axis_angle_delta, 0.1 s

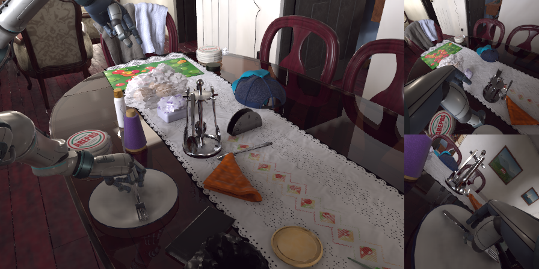R 469 131 35, 35 -2 -94, 93 9 35, 20, tips 16 31 121, 24 66 123, 7 65 123, -8 28 66, -16 31 57. L 539 289 357, 37 -40 -84, -42 -88 24, 43, tips 15 -5 122, 15 -89 122, 7 -36 86, -9 -32 79, -18 -32 70. Camera 436 -561 593, 26 81 -52, 95 -32 -3

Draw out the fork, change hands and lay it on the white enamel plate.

right position: 0.0 -0.1 1.8; rotation: 0.28 -0.19 -0.94 0.1; gripper: 5.8; thumb: -0.1 -2.0 0.1; index: 0.0 1.7 0.0; middle: 0.0 2.0 0.0; ring: -0.1 0.2 0.7; little: -0.1 0.1 0.9
left position: 0.0 0.0 0.0; gripper: 4.3; thumb: 0.0 0.0 0.1; index: 0.0 0.0 0.0; middle: 0.0 0.0 -0.1; ring: 0.0 0.0 -0.1; little: 0.0 -0.1 0.0
